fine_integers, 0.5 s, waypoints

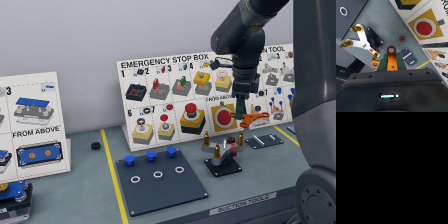R 447 -280 139, 0 -1 -100, 49 -87 1, 23. Base. Camera 8 401 548, 67 -59 -46, -67 -75 -1
44683,-27956,13946,30353,7876,-23,2288,0,0,0

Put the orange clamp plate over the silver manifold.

45198,-16649,13981,30401,8041,37,0,-6,-5,-1
